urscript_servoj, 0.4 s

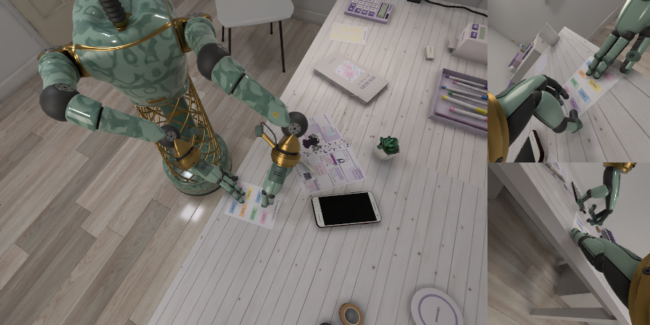R joints 111 -10 52 82 60 34 -105, 452 109 723, 22 -4 -98, 72 68 13, 28, tips 46 87 63, 22 123 78, 3 132 82. L joints 113 -4 -47 64 -88 66 82, 527 239 766, 3 -3 -100, -80 60 -4, 15, tips 14 -20 90, 14 -59 91, 5 -37 62. Torso joints 496. Camera 696 148 1346, -43 8 -90, 29 96 -5
servoj([1.9305, -0.1748, 0.9006, 1.4384, 1.0492, 0.5922, -1.8260]) # right
rq_move(168) # right
set_thumb([0.046, 0.087, 0.063]) # right
set_index([0.022, 0.123, 0.078]) # right
set_middle([0.003, 0.132, 0.082]) # right
servoj([1.9636, -0.0666, -0.8181, 1.1193, -1.5395, 1.1542, 1.4385]) # left
rq_move(207) # left
set_thumb([0.014, -0.020, 0.090]) # left
set_index([0.014, -0.059, 0.091]) # left
set_middle([0.005, -0.037, 0.062]) # left
set_torso([0.496])

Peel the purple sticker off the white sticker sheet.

servoj([1.9009, -0.1920, 0.8790, 1.4068, 1.0530, 0.5788, -1.8335]) # right
rq_move(211) # right
set_thumb([0.047, 0.087, 0.063]) # right
set_index([0.023, 0.119, 0.083]) # right
set_middle([0.004, 0.129, 0.085]) # right
servoj([1.9401, -0.0645, -0.8112, 1.1105, -1.5243, 1.1293, 1.4448]) # left
